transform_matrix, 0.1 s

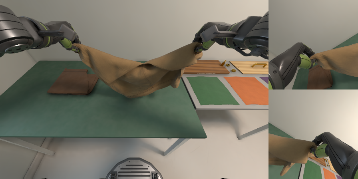R 487 -246 1120, 47 0 -88, 88 -1 47, 3, tips 16 45 122, 21 64 125, 3 62 126, -13 57 122, -28 59 110. L 489 225 1122, 47 0 -88, -88 0 -47, 1, tips 18 -41 123, 22 -59 127, 4 -55 126, -13 -48 122, -28 -49 109. Base. Head 0 48. Camera 101 0 1312, 67 0 -74, 0 -100 0
right matrix: 0.008 0.883 0.469 0.487 1.000 -0.007 -0.005 -0.246 -0.001 0.469 -0.883 1.120; gripper: 0.003; thumb: 0.016 0.045 0.122; index: 0.021 0.064 0.125; middle: 0.003 0.062 0.126; ring: -0.013 0.057 0.122; little: -0.028 0.059 0.110
left matrix: -0.001 -0.882 0.471 0.489 -1.000 0.002 0.001 0.225 -0.001 -0.471 -0.882 1.122; gripper: 0.001; thumb: 0.018 -0.041 0.123; index: 0.022 -0.059 0.127; middle: 0.004 -0.055 0.126; ring: -0.013 -0.048 0.122; little: -0.028 -0.049 0.109
base: 0.000 0.000 0.000
head: -0.001 0.839

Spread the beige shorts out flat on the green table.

right matrix: 0.008 0.860 0.510 0.487 1.000 -0.007 -0.004 -0.247 0.000 0.510 -0.860 1.144; gripper: 0.000; thumb: 0.019 0.069 0.109; index: 0.021 0.049 0.120; middle: 0.004 0.051 0.121; ring: -0.013 0.057 0.121
left matrix: -0.001 -0.861 0.508 0.489 -1.000 0.002 0.001 0.226 -0.002 -0.508 -0.861 1.146; gripper: 0.000; thumb: 0.019 -0.067 0.110; index: 0.020 -0.037 0.118; middle: 0.005 -0.046 0.122
